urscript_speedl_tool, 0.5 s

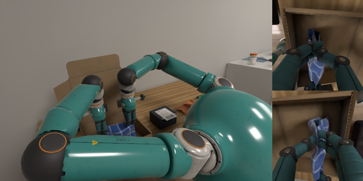R -72 415 613, -8 98 16, 47 18 -87, 0, tips 0 -10 147, 12 7 148, -12 7 149. L -192 415 551, -8 99 15, -45 -17 88, 0, tips 0 -5 141, 12 3 144, -12 -7 146. Base. Camera 1362, -3 39 92, 100 9 0

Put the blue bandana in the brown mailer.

speedl(in_tool([0.000, -0.042, 0.065, 0.01, -0.01, 0.00]), a=5) # right
rq_move(255) # right
set_thumb([0.000, 0.000, 0.000]) # right
set_index([0.000, 0.000, 0.000]) # right
set_middle([0.000, 0.000, 0.000]) # right
speedl(in_tool([0.000, 0.041, 0.064, -0.02, 0.00, 0.00]), a=5) # left
rq_move(255) # left
set_thumb([0.000, 0.000, 0.000]) # left
set_index([0.000, 0.000, 0.000]) # left
set_middle([0.000, 0.000, 0.000]) # left
set_base([0.000, 0.000, 0.000])
